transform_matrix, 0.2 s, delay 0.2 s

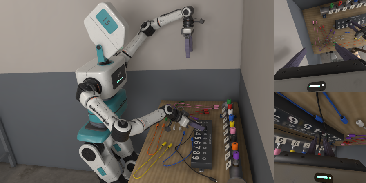R 613 -12 867, 65 46 -60, -58 82 0, 27. L 517 323 1216, 0 0 -100, 0 -100 0, 128. Base. Camera 746 -1303 1659, -33 86 -39, 94 31 -11
right matrix: -0.492 -0.575 0.653 0.613 -0.346 0.818 0.460 -0.012 -0.799 0.001 -0.602 0.867; gripper: 0.027
left matrix: 1.000 0.000 0.000 0.517 0.000 -1.000 -0.001 0.323 0.000 0.001 -1.000 1.216; gripper: 0.128
base: 0.000 0.000 0.000

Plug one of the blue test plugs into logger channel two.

right matrix: -0.425 -0.734 0.529 0.586 -0.464 0.679 0.569 -0.019 -0.777 -0.004 -0.629 0.877
left matrix: 1.000 0.000 0.000 0.517 0.000 -1.000 0.000 0.323 0.000 0.000 -1.000 1.216
